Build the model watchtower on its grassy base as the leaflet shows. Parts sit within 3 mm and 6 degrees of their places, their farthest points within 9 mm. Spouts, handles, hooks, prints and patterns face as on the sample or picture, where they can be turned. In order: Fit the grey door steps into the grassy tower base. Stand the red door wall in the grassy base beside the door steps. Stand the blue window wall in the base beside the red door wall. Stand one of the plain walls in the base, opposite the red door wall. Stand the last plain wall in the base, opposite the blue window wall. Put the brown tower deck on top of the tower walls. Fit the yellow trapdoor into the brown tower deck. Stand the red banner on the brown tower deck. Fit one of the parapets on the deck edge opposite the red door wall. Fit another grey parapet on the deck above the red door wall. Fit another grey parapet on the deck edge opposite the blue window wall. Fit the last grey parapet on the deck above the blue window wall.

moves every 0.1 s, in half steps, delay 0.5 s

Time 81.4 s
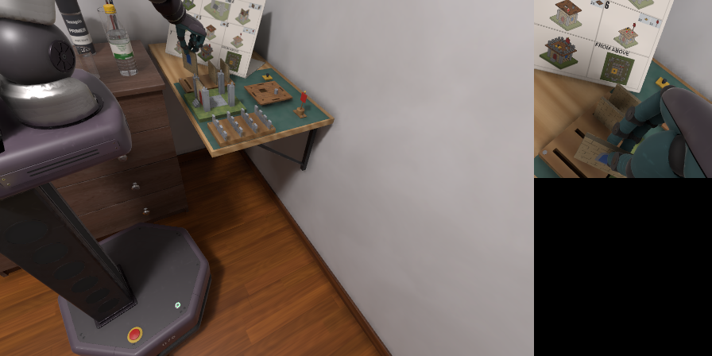C547 R448589473481597517566500575002t515538625i524555626m506555626r490541558l478541552e424471390

R525482475502470499500
R528482471502464499500
R533480468503458501500
R538480464503454501500
R540480461504452501500
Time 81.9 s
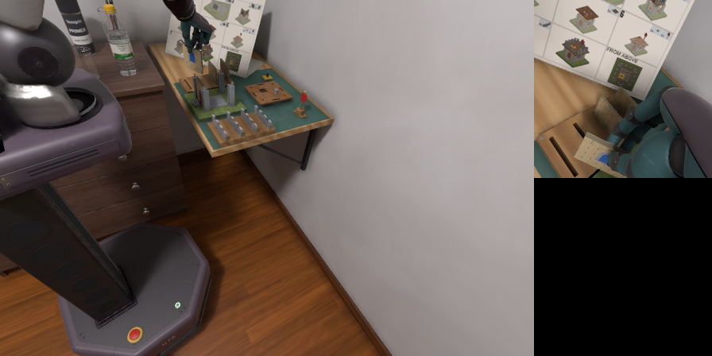C547 R453586469478597513550500586002t515538625i524555626m506555626r490541558l478541552e443472377

R540482461504452501500
R538484462503452501500
R538488462503452501500
R538492462503452501500
R538496462503450501500
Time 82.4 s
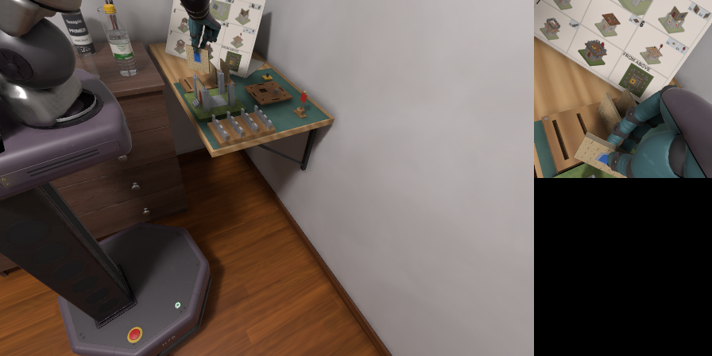C547 R459583463476597507524499597002t515538625i524555626m506555626r490541558l478541552e467484358

R536498463502450499500
R536502463500450500500
R534508463500452500500
R530514469501458502500
R523522475501468502500
